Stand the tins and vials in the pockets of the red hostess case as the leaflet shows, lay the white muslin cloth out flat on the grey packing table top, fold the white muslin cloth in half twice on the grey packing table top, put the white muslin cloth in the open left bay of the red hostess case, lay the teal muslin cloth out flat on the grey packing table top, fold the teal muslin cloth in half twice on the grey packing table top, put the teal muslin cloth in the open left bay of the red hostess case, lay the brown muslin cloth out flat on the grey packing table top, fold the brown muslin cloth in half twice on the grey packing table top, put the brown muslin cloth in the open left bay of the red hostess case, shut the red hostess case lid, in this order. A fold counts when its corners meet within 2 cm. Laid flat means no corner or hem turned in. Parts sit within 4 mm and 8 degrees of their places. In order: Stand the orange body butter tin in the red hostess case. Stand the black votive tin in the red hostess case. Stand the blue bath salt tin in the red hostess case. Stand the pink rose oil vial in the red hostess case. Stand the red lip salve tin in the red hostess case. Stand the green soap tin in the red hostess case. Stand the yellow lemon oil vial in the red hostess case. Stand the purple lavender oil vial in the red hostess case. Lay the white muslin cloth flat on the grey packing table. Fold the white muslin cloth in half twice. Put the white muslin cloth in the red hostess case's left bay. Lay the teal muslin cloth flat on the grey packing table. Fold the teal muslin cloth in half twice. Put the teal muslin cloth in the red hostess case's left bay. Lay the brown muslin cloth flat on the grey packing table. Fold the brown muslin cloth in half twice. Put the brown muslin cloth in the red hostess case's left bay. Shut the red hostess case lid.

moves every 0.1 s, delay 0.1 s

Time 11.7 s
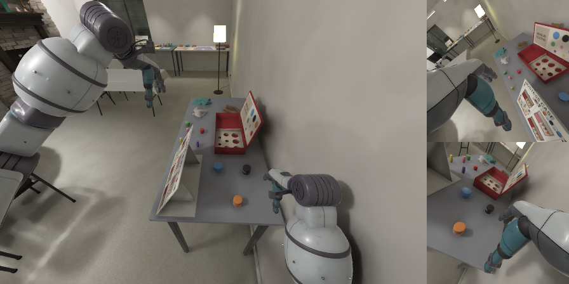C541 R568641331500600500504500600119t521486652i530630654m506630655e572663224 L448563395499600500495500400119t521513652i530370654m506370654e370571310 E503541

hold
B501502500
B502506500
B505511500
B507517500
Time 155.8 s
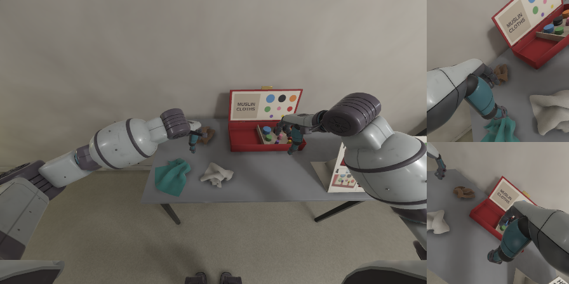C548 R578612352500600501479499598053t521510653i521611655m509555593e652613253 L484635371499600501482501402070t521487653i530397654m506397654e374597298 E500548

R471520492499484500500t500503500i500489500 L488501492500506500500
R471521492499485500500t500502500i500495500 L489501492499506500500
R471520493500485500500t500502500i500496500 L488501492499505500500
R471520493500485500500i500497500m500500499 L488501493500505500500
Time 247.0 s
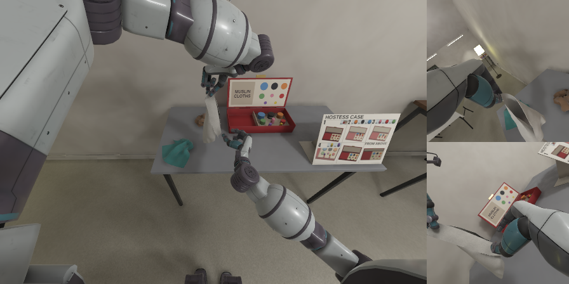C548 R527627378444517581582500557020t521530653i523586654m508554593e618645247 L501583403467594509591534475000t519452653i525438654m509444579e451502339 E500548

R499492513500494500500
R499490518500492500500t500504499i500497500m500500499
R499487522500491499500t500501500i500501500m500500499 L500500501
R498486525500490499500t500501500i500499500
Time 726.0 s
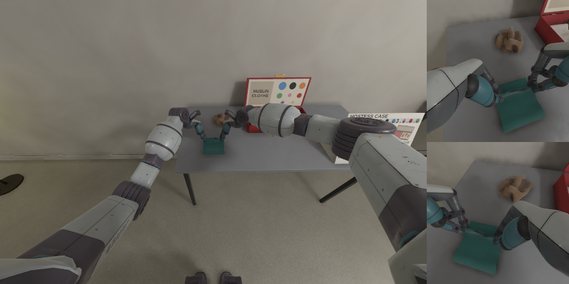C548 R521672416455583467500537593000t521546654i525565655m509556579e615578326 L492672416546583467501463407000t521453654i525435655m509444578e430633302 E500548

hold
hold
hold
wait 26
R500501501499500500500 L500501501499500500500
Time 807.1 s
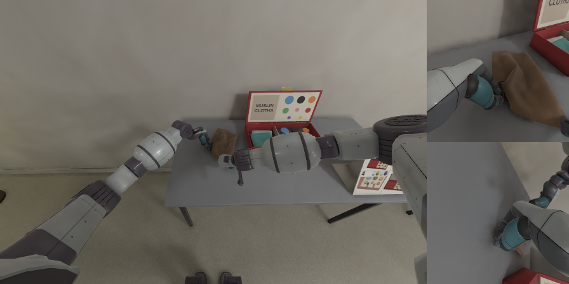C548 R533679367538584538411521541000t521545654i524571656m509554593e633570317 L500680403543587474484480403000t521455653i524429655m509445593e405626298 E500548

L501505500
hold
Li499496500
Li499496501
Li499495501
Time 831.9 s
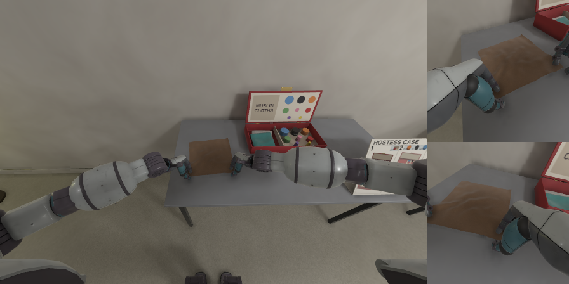C548 R533679358463591485499516599012t521535654i523580655m509554593e650584292 L473679353537591483497483401012t521465653i523420655m509446593e360607267 E500548

R501504496
R501504494
R501504492 Li499495501
R501504491 Li498495501
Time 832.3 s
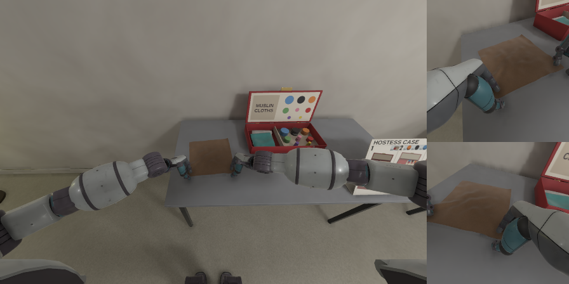C548 R533679357463591485499516599013t521535654i523582654m509554593e651584291 L473679353537591483497483401012t521465653i523420655m509446593e360607267 E500548

R501504491
R501504492i499500501
R501504494 Li499495501
R501504496
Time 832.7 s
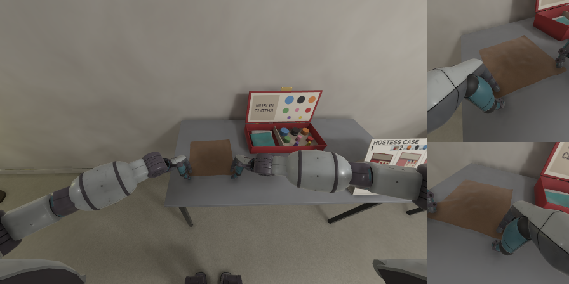C548 R534679354462591485499516599013t521535654i523583655m509554593e652585289 L473679353537591483497483401012t521465653i523420655m509446593e360607267 E500548

R501505497i500498500 Li498494501
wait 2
Ri500498500
Li498493501 B496500500
B484500500
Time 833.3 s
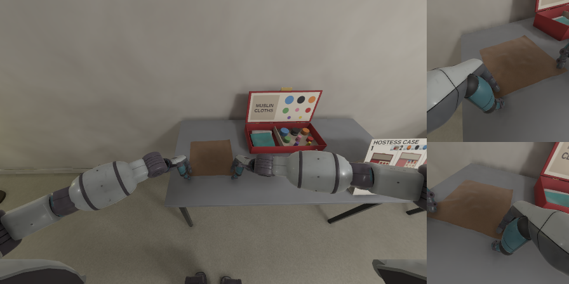C548 R534679353462591485499516599013t521535654i523582655m509554593e652585289 L473679353537591483497483401012t521465653i523420655m509446593e360607267 E500548

B469500500
Ri499499499 B455500500
L500506491i499499500 B446500500
B444500500
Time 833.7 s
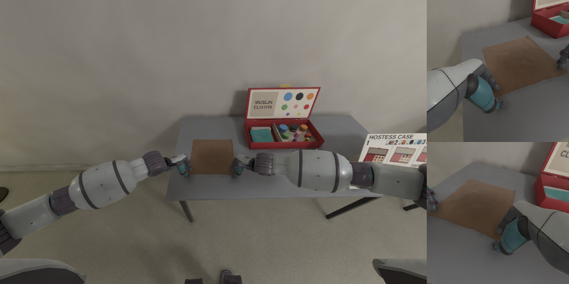C548 R534679353462591485499516599012t521535654i523580655m509554593e652584287 L473678353537591484497484401015t521465653i522414655m509446593e360607266 E500548

R500503498i499502500 Li500501500 B450500500
Li500502500 B462500501
Li500502500 B478500501
R500504504499500500500i499501501 Li500502500
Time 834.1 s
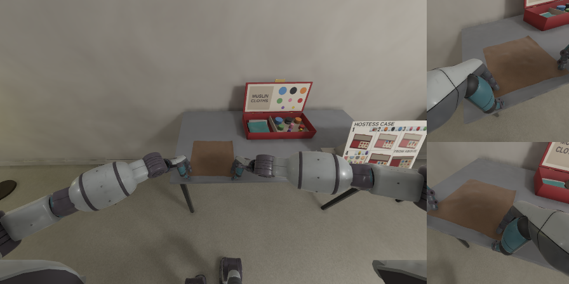C547 R534679353463592485500516599012t521535654i523580654m509554593e652585290 L473679354537591484497484401014t521465653i523415655m509446593e360607268 E500548

Ri499501501 Li500502500
hold
Ri498505501
Ri498507501
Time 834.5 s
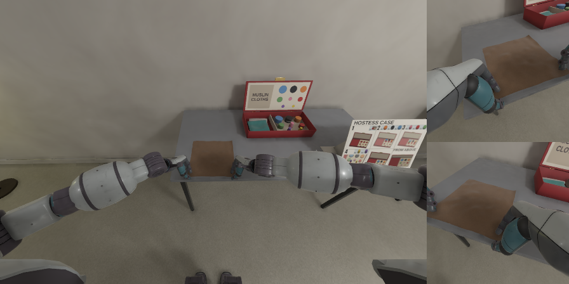C548 R534679352463591484500517599010t521535654i524577654m509554593e652585288 L473679353537591483497483401011t521465653i523422654m509446593e360607267 E500548

Ri498509502 Li498494501
Ri498508501 Li498494501
hold
Ri498508501
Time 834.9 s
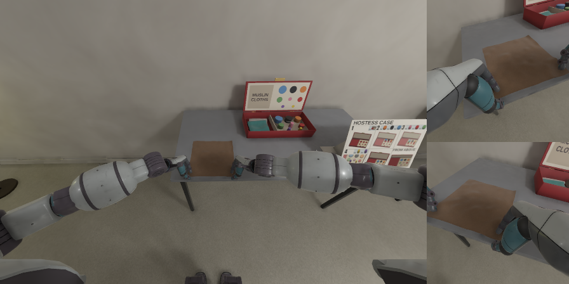C547 R534679353463591484499517599011t521535654i523579655m509554593e652585289 L473679353537591483497483401012t521465653i523421655m509446593e360607267 E500548

Li498494501
R500499500t500498500i497511502 L500500500500500500500t500502500i498491501
R500497500t500494500i497515501 L500497500t500506500i498487501
R500495499501500500500t500491500i497517500 L500495500t500509500i497484500
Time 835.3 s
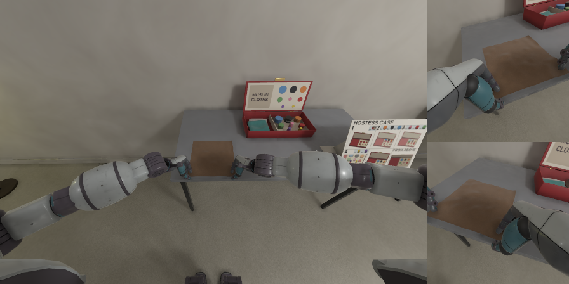C547 R534679352463591484499517599012t521535654i523580654m509554593e652585288 L473679353537591483497483401012t521465653i523420655m509446593e360607267 E500548

R500491497503500500500t500489499i497516498 L500492498503500500500t500511500i497485499
R500489495507500501500t500490500i499506499 L499489495507499499500t500510500i499494499
R500489493512500501500i500498500 L499489492512499499500i500500499
R501492491516500502500i501495500 L500491491516499498500t500503500i500504500
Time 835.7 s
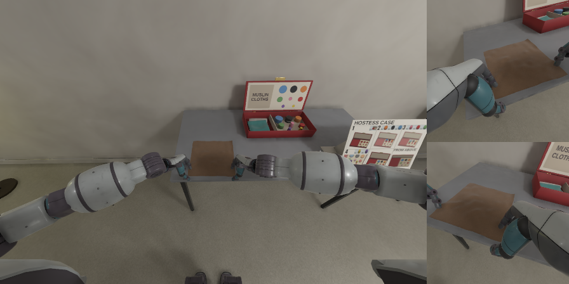C548 R534675351462592489499512599034t521523653i521601654m509554593e654584285 L473675352538592488497488401033t521477653i521401655m509446593e359606264 E500548

R500494492518500502500i501496500 L500495491518499498500
R500498492518500503500e505517475 L499499493518499498500i500501500
R500502494519500503500i500499500e503519475 L500503494519499498500
R500506495519500503500e501522474 L500506494519499498500
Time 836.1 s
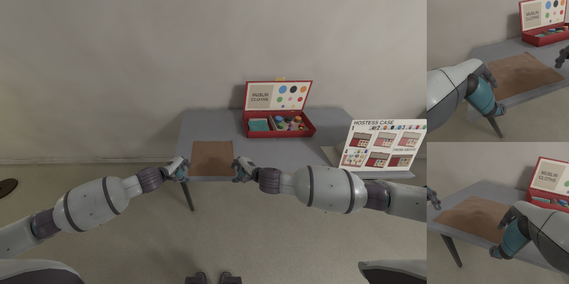C548 R534672349460591511499487599035t521520654i522596655m509554593e657590275 L473672350540591511498513401035t521480653i521404655m509446593e356609252 E500548

R500508495518500503500e499523475 L500508494518500498500
R500508495517499502500e497522478 L500509495517500498500
R499509496515499502500e496520481 L500510496514499498500
R499509497512500502500e495517486 L500509497512499499500
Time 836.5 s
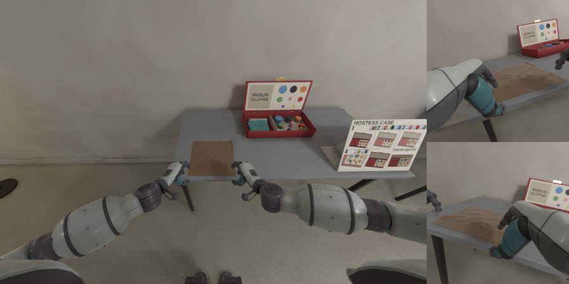C548 R534674348458584534499462593035t521520654i521596655m509554593e657598266 L473674349543584534499538408035t521480653i521404654m509446593e360617236 E500548

R499507498509500501500 L500507499509499499500
R500505499506500501500 L500507499505500500500
L500503500502500500500
hold
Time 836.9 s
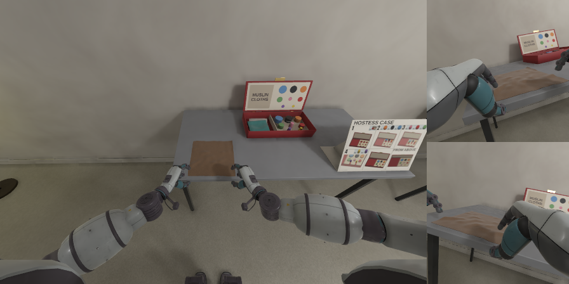C548 R534676348456578545499450587035t521520654i521596655m509554593e656603261 L473676349544578544500549413035t521480653i521404654m509446593e366625226 E500548

hold
hold
hold
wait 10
R500503501 L500503500
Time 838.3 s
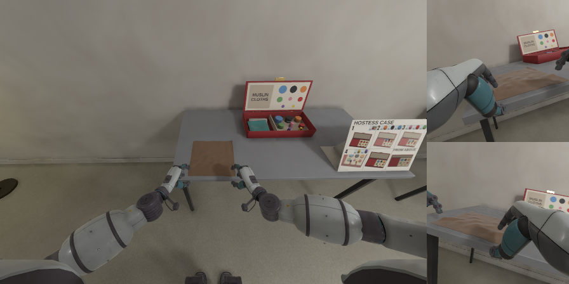C548 R534677348456578545500450586035t521520654i521596655m509554593e656604261 L473676349544578545500550413035t521480653i521404654m509446593e366625225 E500548

R500506501 L500507500
R500510501 L500511500
R500513500 L500512500
R500513500 L500513501e506506497
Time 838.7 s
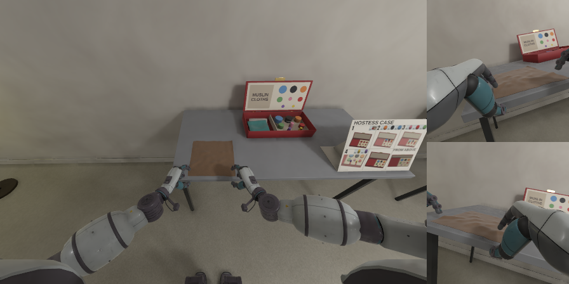C548 R534679348456578545500450586035t521520654i521596655m509554593e655605261 L473679349544578545500550413035t521480653i521404654m509446593e368627224 E500548

R500512500 L500512501e506506498
R500510500 L500509501e506505497
R500509499 L500508500e505504497
R500506500 L500505500e503503498
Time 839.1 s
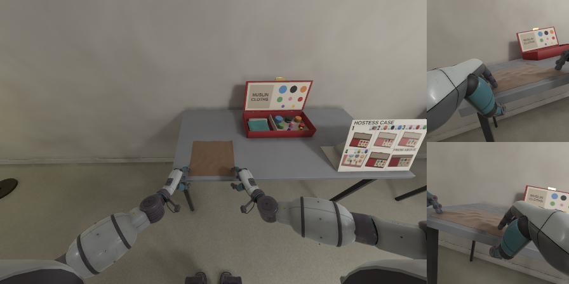C548 R534684348456578545500450586035t521520654i521596655m509554593e653607260 L473683349544578545500550413035t521480653i521404654m509446593e370629222 E500548

R500505500 L500505499e502502498
Li500501500e501501499
R500501500
Li500502501
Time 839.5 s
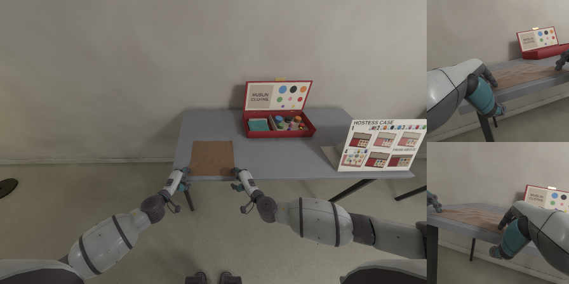C548 R534686349456578545500450586035t521520654i521596655m509554593e653608261 L473685349544578545500550414035t521480653i521403654m509446593e371630222 E500548

Li500503501
hold
L500502501
R500501501i500498500 Li500504499
R500502501
R500502499 L500503499
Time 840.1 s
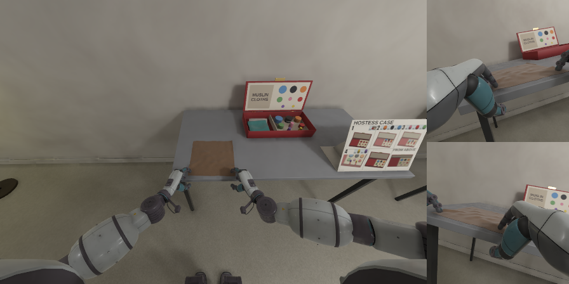C548 R534686348456578545500450586035t521520654i521597655m509554593e653609260 L473685349544578545500550414035t521480653i521403655m509446593e372630222 E500548

R500502497 L500502496
R501502495i500497500 L501502494
R501502493 L501502492i501505500
R501501492i500495500 L501502491i501506500
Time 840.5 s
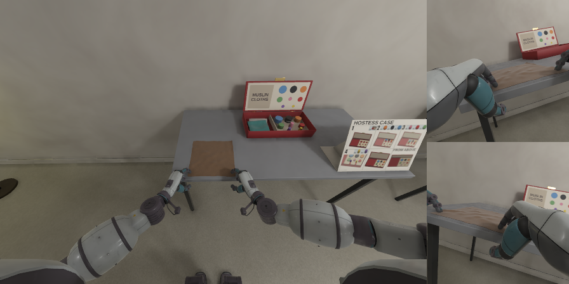C548 R534687347456578545500449586036t521520654i521598655m509554593e653609260 L473685348544578545500550414036t521480653i521402655m509446593e372630220 E500548

R501501492 L501502490
R501502492i500495500 L502502490i500506499e499499494
R502502491i500495500 L502502491i500507499e499498494
R502502491 L501502491e499498494
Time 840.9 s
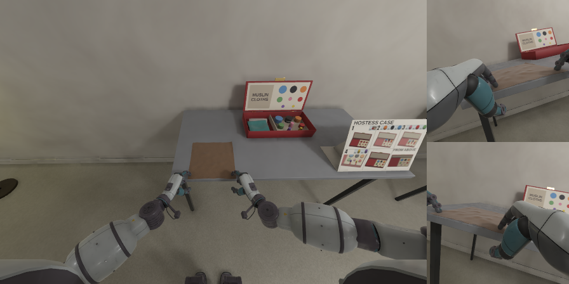C548 R534686344456577545500449586036t521520654i521597655m509554593e654608258 L473685344544578545500550414035t521480653i522403655m509446593e372630217 E500548

R502502492i501494499 L501502491e499498493
R501503493i501495499 L501503492e499499494
R501502494 L501503494e499499496
L501503495e499499498
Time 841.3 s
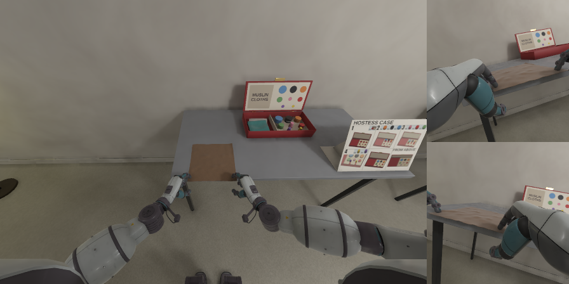C548 R535686340456577546500449586035t521520654i522596654m509554593e655608256 L474685340544578546500551414035t521480653i521404654m509446593e372630214 E500548

R500502498 Li500507500e499499499
R500502499i500495500
hold
L500503499
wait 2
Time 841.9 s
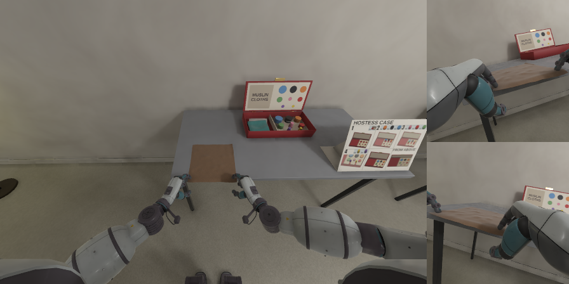C548 R535686340456577546500449586035t521520654i522596655m509554593e655608256 L474685339544577546500551414035t521480653i521404655m509446593e372630212 E500548

hold
R500502499i499495500 L500503499i501508500
R500502498 L500502498
Li501508499
Ri500495499
hold
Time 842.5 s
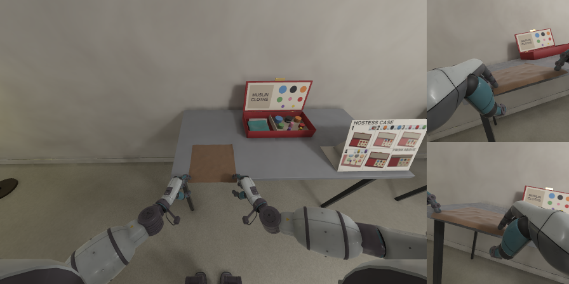C548 R535686339456577546500449586035t521520654i521596655m509554593e655608255 L474685339544578546500551414034t521480653i522405655m509446593e372630212 E500548

hold
hold
hold
Li500505500e504503496
Le513510486
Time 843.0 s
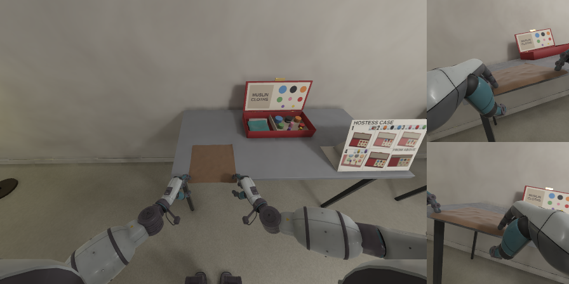C548 R535686339456577546500449586035t521520654i521595654m509554593e655608255 L474685339544578546500551414034t521480653i522406654m509446593e372630212 E500548

L500504499e520514479
Li499504499e523514479
Ri500496500 Le523513481
L500504500e521511483
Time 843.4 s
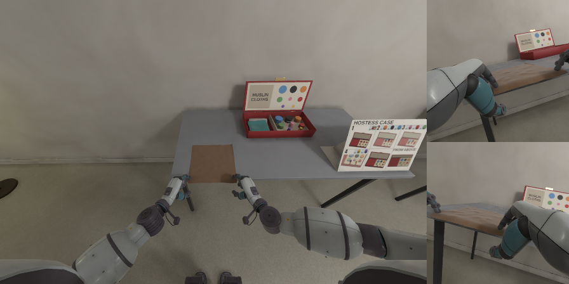C548 R535686339456577546500449586034t521520654i521595654m509554593e655608255 L474685339544577546500551414034t521480653i521405655m509446593e379634204 E500548

Le520510484
Ri500497500 Le520510486
Li500505500e520509487
Le519508488
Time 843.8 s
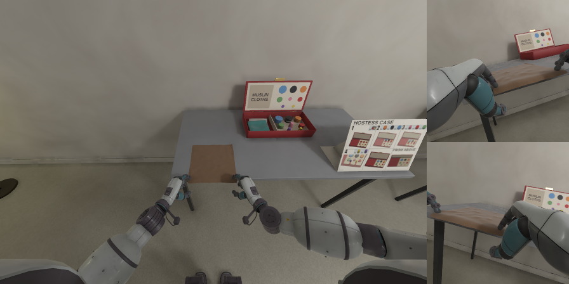C548 R535686339456577545500449586035t521520654i521595655m509554593e655608255 L474685339544577546500551414034t521480653i521404654m509446593e388639197 E500548

Ri500497500 L500504500e518508489
R500502500500500500500t500503500i500497500 L500504500500500500500t500497500i500501500e517507490
R500501502503500500500t500507500i500499500 L500502501502500500500t500493500i501500500e516506491
R500500504507500500500t500510500i500499500 L500501503506500500500t500490500i500501500e516506492
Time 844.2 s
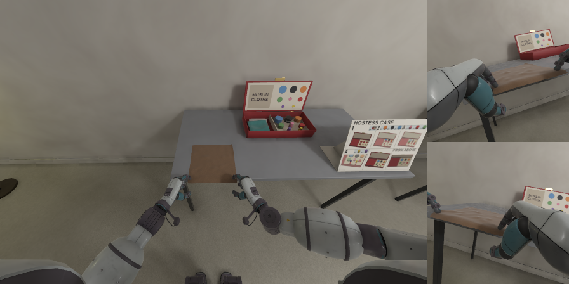C548 R535686339456577546500448586033t521521654i521595655m509554593e655608255 L474685339544577547500552415033t521479653i521404655m509446593e396642192 E500548

R500500504511499501500t500502500i500498500 L500501504511500499500t500499500i500502500
R500500504514499501500t501504499i501493499m500500498e494509498 L500501504514501499500t500497499i500507499m500500498
R501500504515499501500t500502500i500498500m500500501 L501500504515501499500t500499500i500502500m499500500
R500501505515499501500t500504500i500496500m500500501 L500501505515500499500t500496500i500503500m500500501
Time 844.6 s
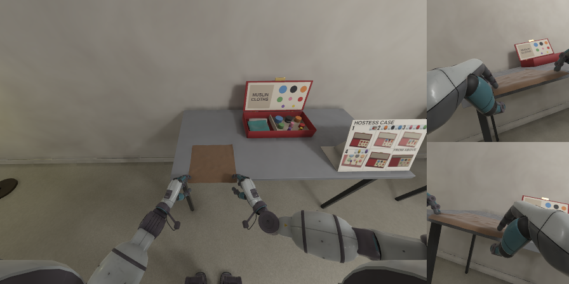C548 R535685341455568558499435576024t521528653i522590654m509554592e653611254 L474684341545567559500566425025t521473653i522408654m509446592e405645187 E500548

R500503505515500501500t500503500i500497501 L500504506514500500500i500503500m500500501
R500503506515500501500 L501504506514500500500t500497500i500504500
R500504505513499501500t500500499i500499500 L501504505513501499500i500504500
R500504504511499501500t500505499i501495499m500500499 L500504505511501499500i500504500
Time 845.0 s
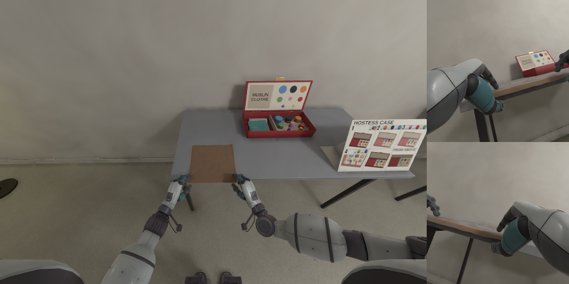C548 R536685344454555570500421562020t521531653i522588655m509554593e649616254 L474685343545555570500579438021t521470653i522411654m508446593e417649186 E500548

R500503504509499501500t500499500i500498500m500501500 L500503504509500500500
R499503503506500500500t500500501i500498500 L501502502506500500500t500498500i500501500
R500502501503500500500t500504499i500494499m500500498 L500502501t501493498i501505499m500500498
Rt500500501i500499500m500499500 Lt499500500i500501500m500500501
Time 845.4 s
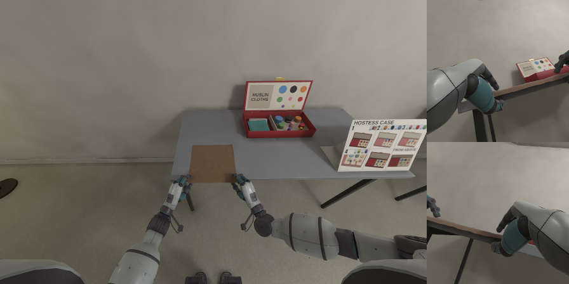C548 R535686346453544576499413550018t521532653i522585655m509555593e646620255 L475685345546544577500587450017t522468653i522414654m508446593e424652187 E500548

Rt500499500m500500501 Lt500499500i500501500m500500501
R500500500 Lt499504501i499497501m500500501
R500499500t500502500i500498500 L500499499t500499500i500502500
R500497499t500505500i501495500 L500498499t500496500i500504500
R500496498 L500497498
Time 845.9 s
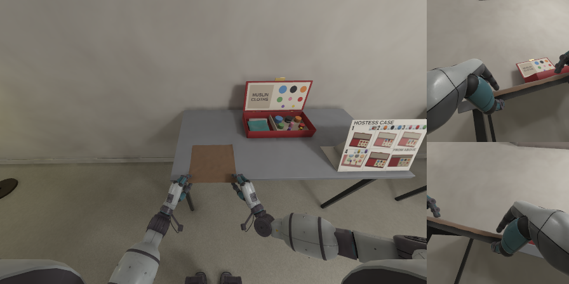C548 R536686346453544576500413550017t521532653i523584655m509555593e646620255 L474685345546544577500587450016t521467653i522414655m509446593e424652188 E500548

R500496497t500505500i501495500 L500496497t500496500i501504500
R501496497t500504500i500495500 L500496497t500497500i501504500
R501496498t500504500i500495500 L500496498t500497500
R500496499t500504500i500495500 L500496498t500497500i500504500
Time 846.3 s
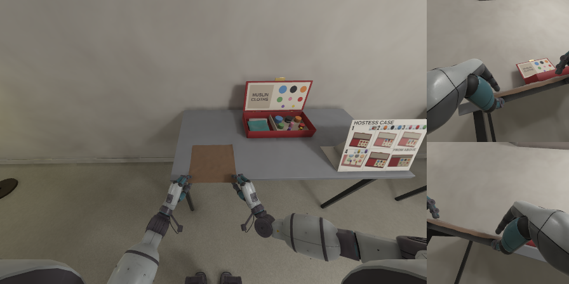C548 R536684345453544576499413550007t522538653i524577655m509555593e647619254 L475683344546544577500587450008t522462653i524420655m509446593e423652187 E500548

R500497499t500504500i501495500 L500497499t500497500i500504500
R500497499t500504500i501495500 L500497500t500497500
R500498500t500505500i501495500 L500497500t499496500i500504500
R500498500t499505500i500495500 Li500504500
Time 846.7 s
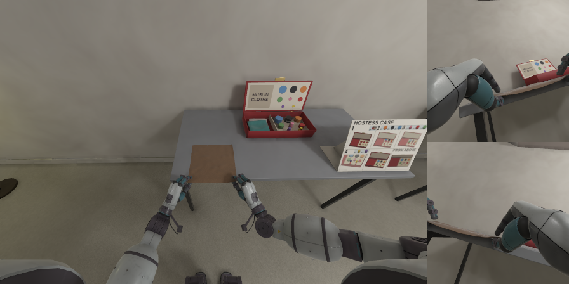C548 R536683344453544576499413550000t522543653i524571655m509555593e647618254 L474682344546544577500586450003t522458653i524425655m509446593e423651186 E500548

R500498499t499505500i500495500 L500498499t500496500
Rt500505500i501495500 Lt500496500i500504500
Rt500506500i501494499 Lt500496500i500504500
Rt500507499i501494498 Lt500496500i501504500
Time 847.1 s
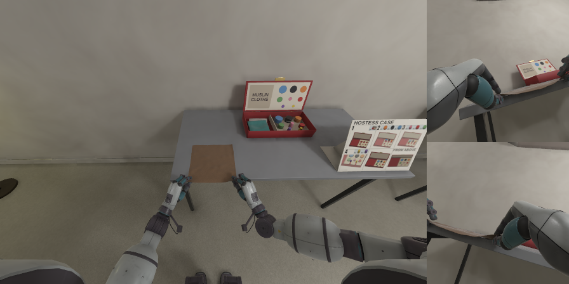C548 R536682344453544576499413550000t521547654i525567656m509555593e648618254 L474681344546544577500586450000t521454653i524429655m509446593e422651185 E500548

Rt501506498i501493498m500500499 Lt500496500i501505500
Rt502513496i502489496m500500496 Lt500496500i501505500
Rt502518494i503484494 Lt500495500i501506499
Rm500500496 Lt500493499i501507498
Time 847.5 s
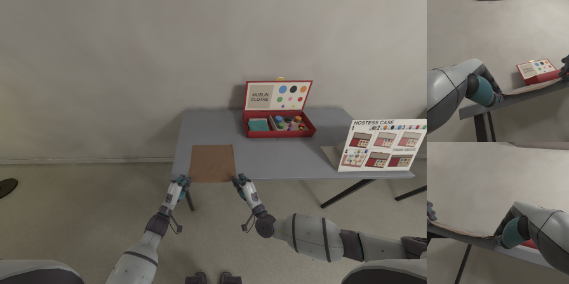C548 R536682344453544576499413550000t521547655i525565655m509555592e648618254 L474681344546544577500586450000t521452654i525432656m509446593e422651185 E500548

Rm500500496 Lt501493498i501507498m500500499
Rm500500496 Lt501489496i501511496m500500496
Rm500500496 Lt501491497i501509497
Rm500500496 Li501509497m500500496
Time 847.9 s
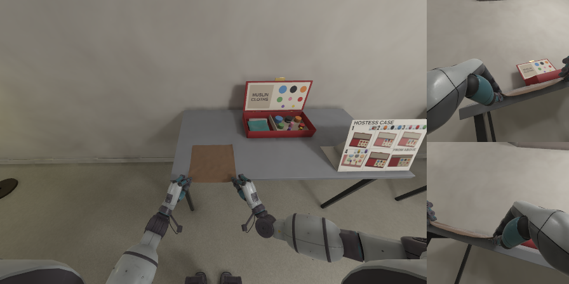C548 R536682344453544576499413550000t521546655i527562654m509555586e648618254 L474681344546544577500587450000t521451654i525433656m509446591e422651185 E500548

Rm500500496 Lt502490497i502510497m500500496
Rm500500496 Lt502489497i502511497m500500496
Rm500500496 Lt502488496i502512496m500500496
Rm500501497 Lt502487496i502513496m500500496
